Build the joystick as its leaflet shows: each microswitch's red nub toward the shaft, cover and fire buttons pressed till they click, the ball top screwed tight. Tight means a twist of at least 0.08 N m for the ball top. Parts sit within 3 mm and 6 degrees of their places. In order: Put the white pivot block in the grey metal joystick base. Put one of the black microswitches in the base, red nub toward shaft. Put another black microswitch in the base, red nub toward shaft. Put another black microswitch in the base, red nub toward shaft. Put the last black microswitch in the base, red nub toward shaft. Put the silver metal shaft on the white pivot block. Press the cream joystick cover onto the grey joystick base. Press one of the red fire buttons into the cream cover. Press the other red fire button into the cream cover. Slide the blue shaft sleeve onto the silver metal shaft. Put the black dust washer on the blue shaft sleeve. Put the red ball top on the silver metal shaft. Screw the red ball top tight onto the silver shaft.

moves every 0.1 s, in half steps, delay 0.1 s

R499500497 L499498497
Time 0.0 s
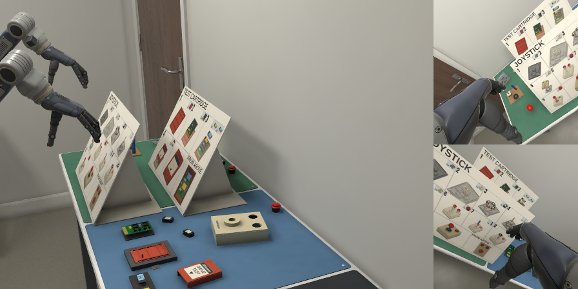C520 R401609578500600500596500529096t515488623i521606624m504606625r487607622l472604602e326601602 L372595678500600500404500471096t515512623i521394624m504394625r487393622l472396602e292587706

R499494497 L499494497
R499484497e500484500 L499484497e502486501
R499470497e500470500 L499468497e500470500
R497458497e502460501 L497456497e502460501
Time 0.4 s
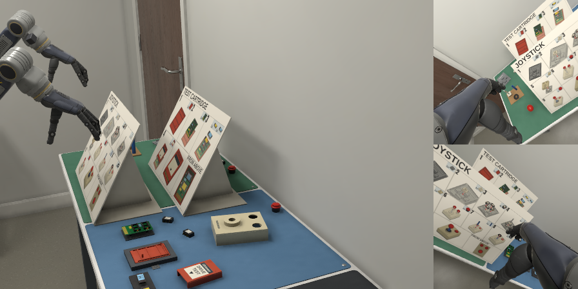C520 R401605578500600500596500529096t515488623i521606624m504606625r487607622l472604602e326598602 L372591678500600500404500471096t515512623i521394624m504394625r487393622l472396602e293583707

R497454497e504460499 L497452497e504458499
R499454497e504458499 L499454496e504458499
R499458496e503460499 L499458496e503460499
R499458496e500458500 L499458497e500460500
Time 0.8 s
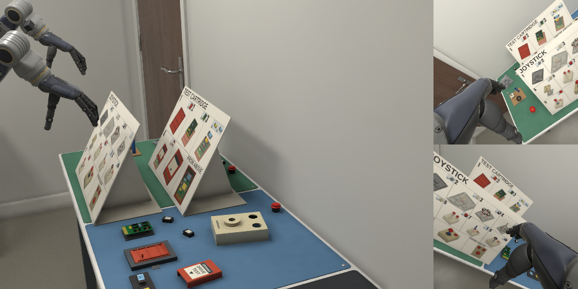C520 R401595578500600500596500529096t515488623i521606624m504606625r487607622l472604602e327588602 L372581678500600500404500471096t515512623i521394624m504394625r487393622l472396602e293574706

R499456497e500456500 L499456497e500458500
R499456497e500458500 L499456497e500458500
R499456497e500458500 L499456497e500458500
R499458497e500458500 L499456497e500458500
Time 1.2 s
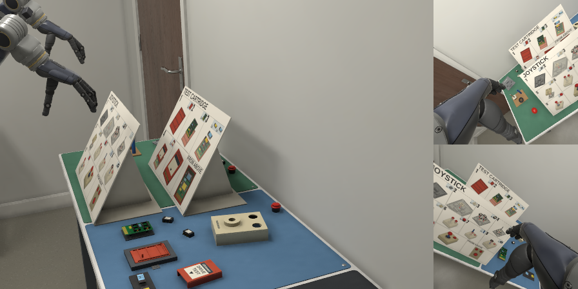C520 R401587578500600500596500529096t515488623i521606624m504606625r487607622l472604602e327581602 L372573678500600500404500471096t515512623i521394624m504394625r487393622l472396602e293566707

R499462497e500460500 L497460497e500462500
R499470497e496468499 L497468497e498468499
R497482497e496480499 L499482497e498482499
hold
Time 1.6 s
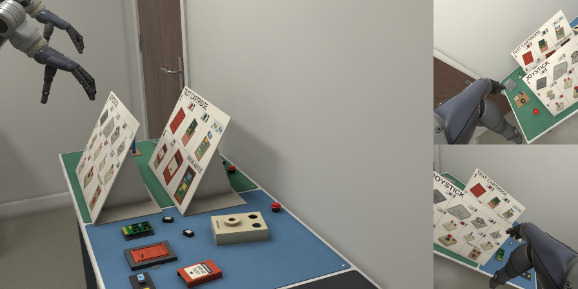C520 R401579578500600500596500529096t515488623i521606624m504606625r487607622l472604602e326571602 L372565678500600500404500471096t515512623i521394624m504394625r487393622l472396602e292557706

R499500497
hold
hold
hold
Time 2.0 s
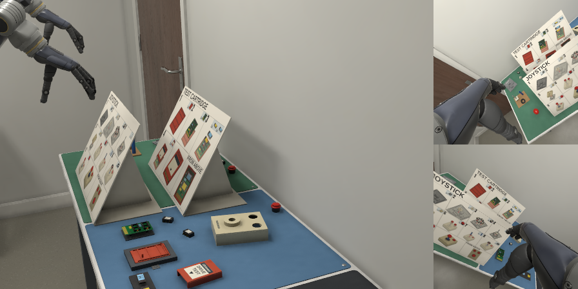C520 R401579578500600500596500529096t515488623i521606624m504606625r487607622l472604602e326572602 L372566678500600500404500471096t515512623i521394624m504394625r487393622l472396602e292557706

B502499500
B508496501
B516491502
B524486502
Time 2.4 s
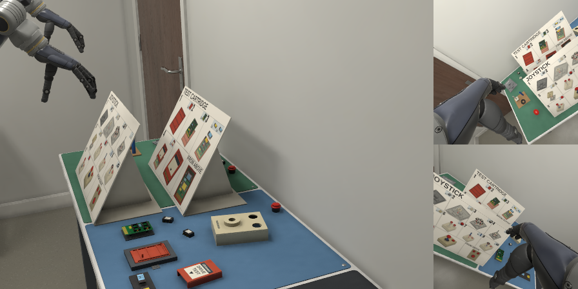C520 R404579578500600500595500530096t515488623i521606624m504606625r487607622l472604602e330572601 L375565678500600500404500471096t515512623i521394624m504394625r487393622l472396602e296557706

B531482502
B538479503
B544476504
B548474505
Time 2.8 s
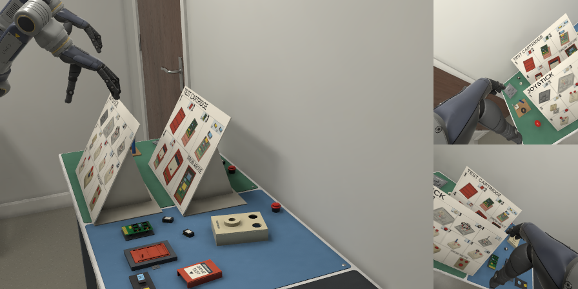C520 R420579575500600500595500530096t515488623i521606624m504606625r487607622l472604602e343572599 L391565674500600500405500470096t515512623i521394624m504394625r487393622l472396602e308557703

B551472505
B554470505
B555469505
B555469505
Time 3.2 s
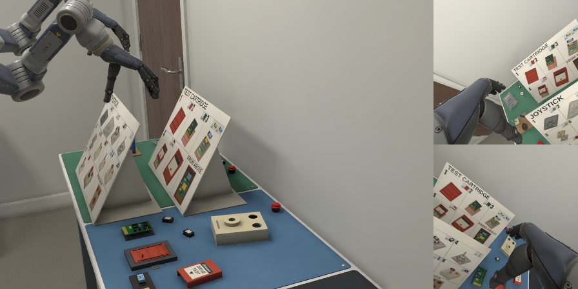C520 R450579572500600500595500532096t515488623i521606624m504606625r487607622l472604602e374572593 L418565671500600500405500468096t515512623i521394624m504394625r487393622l472396602e338557697

B555470505
B553471505
B549473505
B545475504
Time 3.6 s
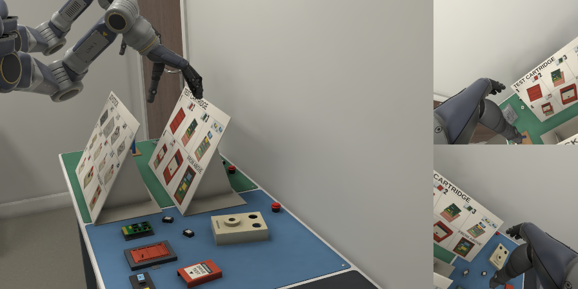C520 R477579569499600500594501533096t515488623i521606624m504606625r487607622l472604602e400572590 L443566667500600500406500467096t515512623i521394624m504394625r487393622l472396602e362557692

B539478503
B533481503
B526485503
B519489502
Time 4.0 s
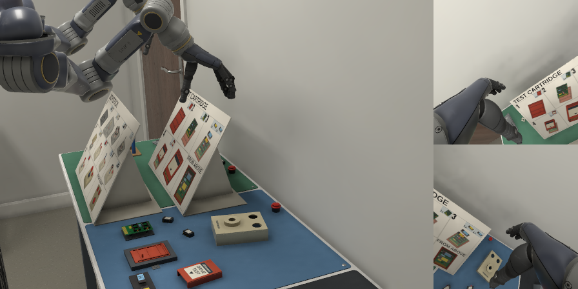C520 R494579567499600500594501534096t515488623i521606624m504606625r487607622l472604602e417572587 L459565665500600500406500466096t515512623i521394624m504394625r487393622l472396602e377557690

B511494501
hold
hold
hold
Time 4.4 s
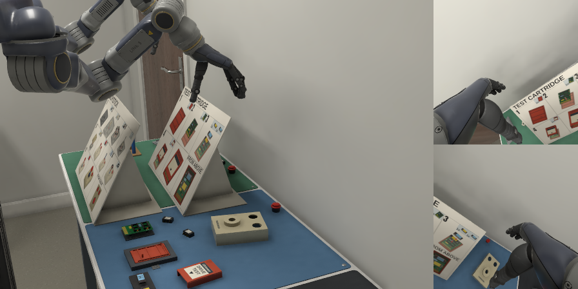C520 R496579567500600500594500535096t515488623i521606624m504606625r487607622l472604602e420572587 L462565665500600500406500466096t515512623i521394624m504394625r487393622l472396602e380557689

hold
hold
hold
hold
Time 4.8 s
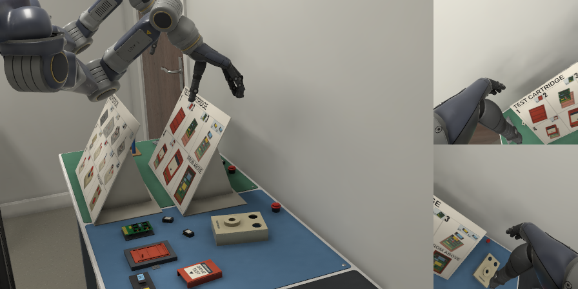C520 R496579567500600500594500535096t515488623i521606624m504606625r487607622l472604602e420572587 L462565665500600500406500466096t515512623i521394624m504394625r487393622l472396602e381557689

hold
hold
hold
E500504
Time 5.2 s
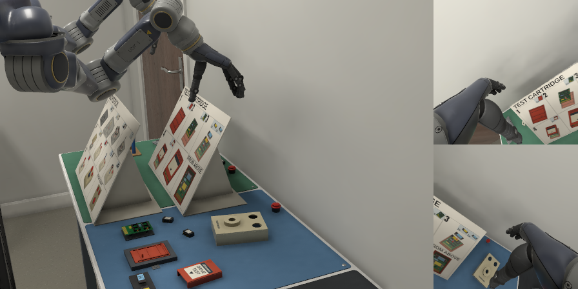C520 R496579567500600500594500535096t515488623i521606624m504606625r487607622l472604602e420572587 L462565665500600500406500466096t515512623i521394624m504394625r487393622l472396602e381557689

E499524
E498554
E496581
E496591
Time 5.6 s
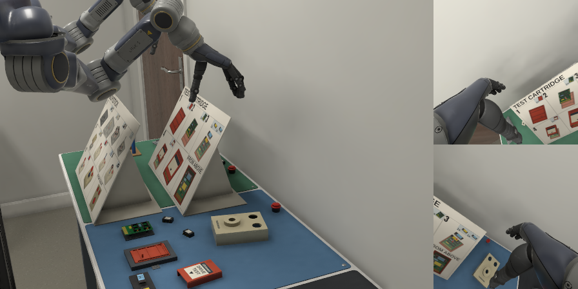C520 R496579567500600500594500535096t515488623i521606624m504606625r487607622l472604602e420572587 L462565665500600500406500466096t515512623i521394624m504394625r487393622l472396602e381557689

E496579
E498550
hold
hold
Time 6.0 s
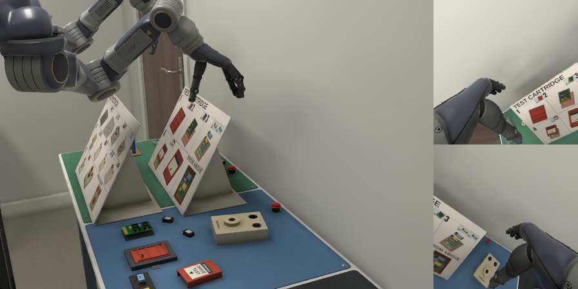C520 R496579567500600500594500535096t515488623i521606624m504606625r487607622l472604602e420572587 L462565665500600500406500466096t515512623i521394624m504394625r487393622l472396602e381557689

hold
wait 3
B501500500
B509500501
B522500503
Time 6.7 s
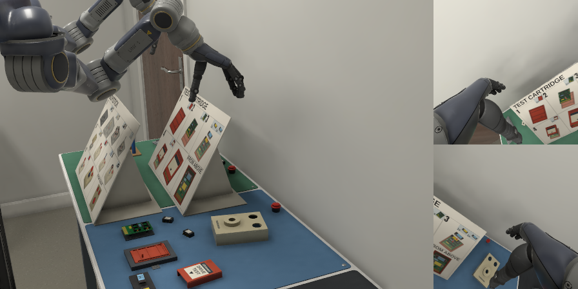C520 R496579567500600500594500535096t515488623i521606624m504606625r487607622l472604602e421572587 L462565665500600500406500466096t515512623i521394624m504394625r487393622l472396602e382557690

B533499505
B537499505
B536499504
B528499503
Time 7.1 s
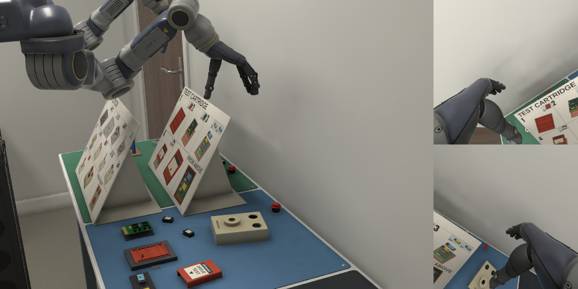C520 R511580574499600500593501536096t515488623i521606624m504606625r487607622l472604602e435572593 L475566671500600500407500464096t515512623i521394624m504394625r487393622l472396602e395557695

B514500502
hold
hold
hold
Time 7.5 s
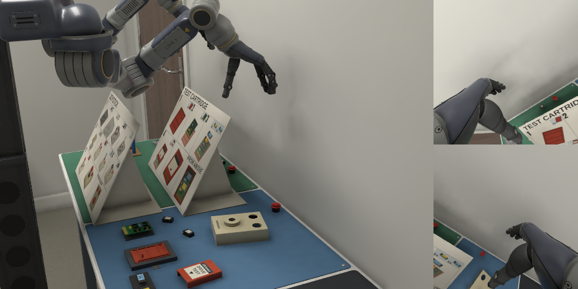C520 R515579576500600500593500536096t515488623i521606624m504606625r487607622l472604602e438572594 L479565673500600500407500464096t515512623i521394624m504394625r487393622l472396602e397557696

hold
hold
hold
hold
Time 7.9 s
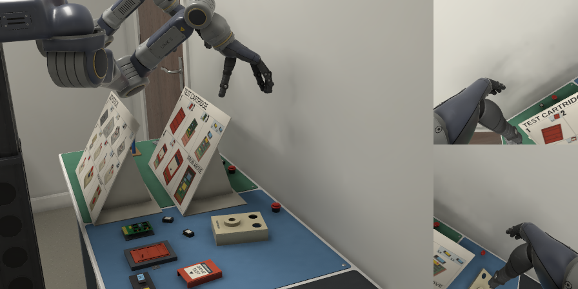C520 R516580576499600500593501536096t515488623i521606624m504606625r487607622l472604602e438572594 L479566673500600500407500464096t515512623i521394624m504394625r487393622l472396602e397557696

hold
hold
hold
hold
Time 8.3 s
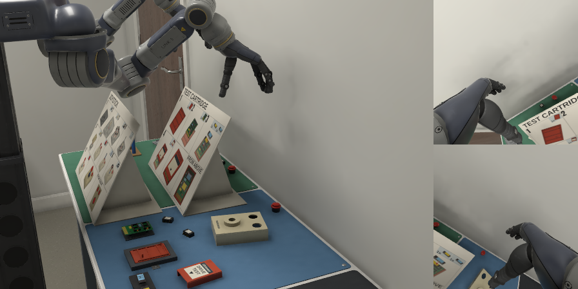C520 R515579576500600500593500536096t515488623i521606624m504606625r487607622l472604602e438572594 L478565673500600500407500464096t515512623i521394624m504394625r487393622l472396602e397557696

hold
hold
hold
R497498492
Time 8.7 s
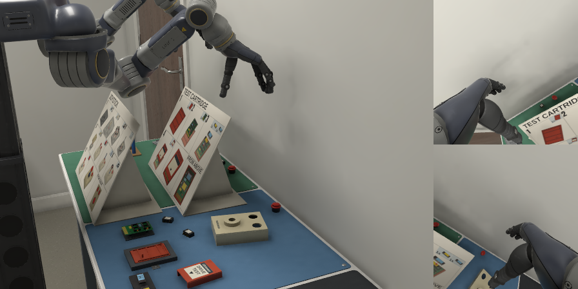C520 R515579576500600500593501536096t515488623i521606624m504606625r487607622l472604602e438572594 L479565673500600500407500464096t515512623i521394624m504394625r487393622l472396602e397557696

R496494477
R496490457
R493492431e529470503
R490496408e531440508
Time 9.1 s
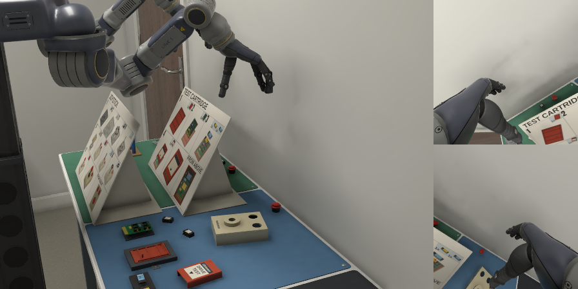C520 R514578570500600500593500536096t515488623i521606624m504606625r487607622l472604602e442568594 L479565673500600500407500464096t515512623i521394624m504394625r487393622l472396602e397557696

R487500398e539430505
R488504396e548422498
R488508396e556416490
R487510398e566418475
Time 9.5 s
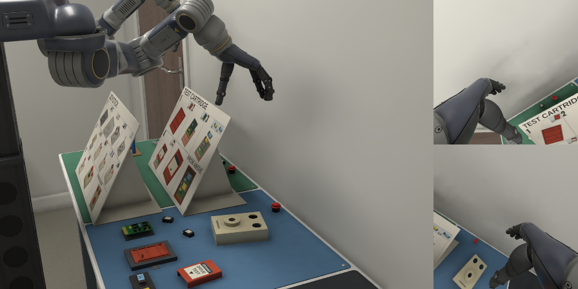C520 R512579548500600500593500536096t515488623i521606624m504606625r487607622l472604602e453551594 L479565673500600500407500464096t515512623i521394624m504394625r487393622l472396602e397557696

R488514400e572432464
R490520408e575462459
R493526432
R495526459
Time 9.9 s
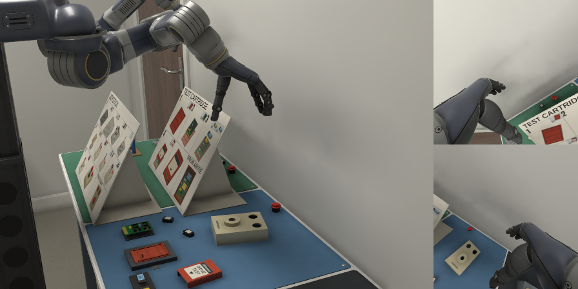C520 R510582530500600500593500536096t515488623i521606624m504606625r487607622l472604602e466541587 L479565673500600500407500464096t515512623i521394624m504394625r487393622l472396602e397557696

R497516481
R496504494
hold
hold
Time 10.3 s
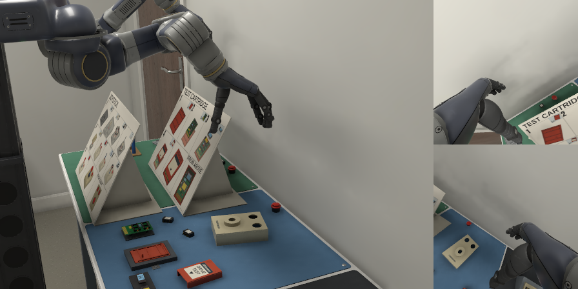C520 R509585524500600500593500536096t515488623i521606624m504606625r487607622l472604602e471542584 L479565673500600500407500464096t515512623i521394624m504394625r487393622l472396602e397557696

hold
hold
R500500496
hold
hold
